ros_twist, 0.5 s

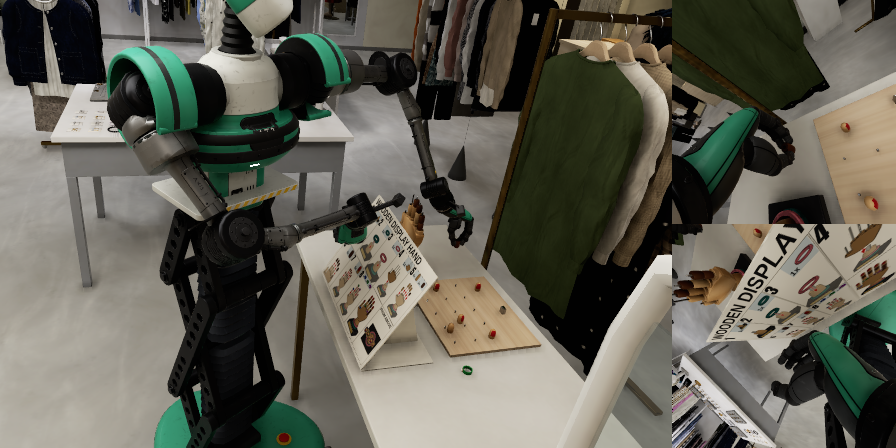R 99 292 260, -88 46 -12, 22 18 -96, 28, tips 15 25 124, 21 69 125, 4 68 125, -12 69 122, -28 71 109. L 253 642 132, 2 7 -100, -33 -94 -7, 10, tips 15 -35 124, 24 -59 125, 6 -60 125, -10 -43 56, -22 -42 51. Base. Camera 909 -697 937, -57 67 -48, 72 69 10

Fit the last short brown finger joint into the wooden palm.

right_twist: {linear: {x: 0.000, y: 0.000, z: 0.000}, angular: {x: 0.00, y: 0.00, z: 0.00}}
right_gripper: {position: 0.028}
right_thumb: {thumb_x: 0.000, thumb_y: 0.000, thumb_z: 0.000}
right_index: {index_x: 0.000, index_y: 0.000, index_z: 0.000}
right_middle: {middle_x: 0.000, middle_y: 0.000, middle_z: 0.000}
right_ring: {ring_x: 0.000, ring_y: 0.000, ring_z: 0.000}
right_little: {little_x: 0.000, little_y: 0.000, little_z: 0.000}
left_twist: {linear: {x: -0.142, y: -0.046, z: 0.171}, angular: {x: 0.00, y: 0.00, z: -0.43}}
left_gripper: {position: 0.000}
left_thumb: {thumb_x: 0.000, thumb_y: 0.000, thumb_z: 0.000}
left_index: {index_x: 0.000, index_y: 0.000, index_z: 0.000}
left_middle: {middle_x: 0.000, middle_y: 0.000, middle_z: 0.000}
left_ring: {ring_x: 0.000, ring_y: 0.000, ring_z: 0.000}
left_little: {little_x: 0.000, little_y: 0.000, little_z: 0.000}
cmd_vel: {linear: {x: 0.000, y: 0.000}, angular: {z: 0.000}}
